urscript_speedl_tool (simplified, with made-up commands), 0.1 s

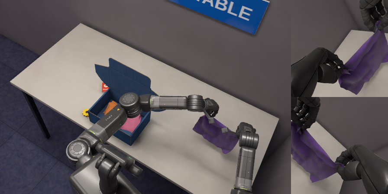R 512 1239 684, 4 99 10, 40 -11 91, 0, tips 16 49 121, 24 58 125, 5 56 125, -12 52 122, -28 54 109. L 382 1240 799, 9 99 5, -85 10 -52, 0, tips 16 -50 121, 24 -57 125, 3 -55 125, -13 -51 122, -27 -53 109. Base. Camera 2297, 3 81 59, 100 -4 0

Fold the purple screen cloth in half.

right: speedl(in_tool([0.000, 0.000, 0.000, 0.00, 0.00, 0.00]), a=5)
right: rq_move(255)
right: set_thumb([0.000, 0.000, 0.000])
right: set_index([0.000, 0.000, 0.000])
right: set_middle([0.000, 0.000, 0.000])
right: set_ring([0.000, 0.000, 0.000])
right: set_little([0.000, 0.000, 0.000])
left: speedl(in_tool([0.000, 0.000, 0.000, 0.00, 0.00, 0.00]), a=5)
left: rq_move(255)
left: set_thumb([0.000, 0.000, 0.000])
left: set_index([0.000, 0.000, 0.000])
left: set_middle([0.000, 0.000, 0.000])
left: set_ring([0.000, 0.000, 0.000])
left: set_little([0.000, 0.000, 0.000])
set_base([0.000, 0.000, 0.00])
